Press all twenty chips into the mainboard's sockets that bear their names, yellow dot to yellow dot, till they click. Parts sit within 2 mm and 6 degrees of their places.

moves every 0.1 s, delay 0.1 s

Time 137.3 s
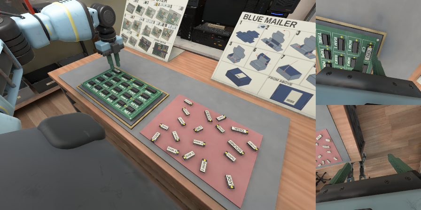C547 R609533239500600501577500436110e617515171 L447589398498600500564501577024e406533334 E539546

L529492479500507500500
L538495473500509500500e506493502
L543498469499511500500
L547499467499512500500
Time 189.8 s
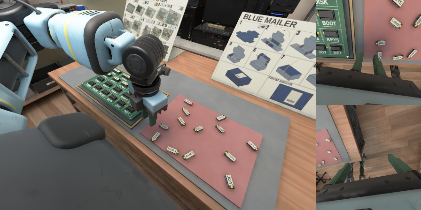C547 R609533239500600501577500436110e617515171 L494589315500600500569500428028e419525338 E539546

L511510481500485499500
L506505490499492500500
L502502496499497500500e504497500
hold
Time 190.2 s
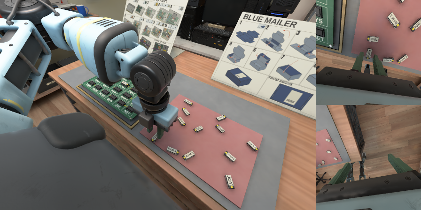C547 R609533239500600501577500436110e617515171 L498593308500600500582500443028e429524340 E539546

hold
L500500501
L500504501
L500509500
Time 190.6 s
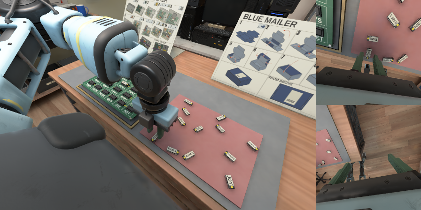C547 R609533239500600501577500436110e617515171 L498593308500600500582500443028e429523339 E539546

L500511500
L500510500
L500506500
L501502500500500500481
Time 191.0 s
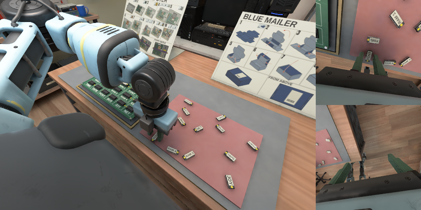C547 R609533239500600501577500436110e617515171 L498597308500600500582500443028e430525340 E539546

hold
L500500500
hold
L500499500
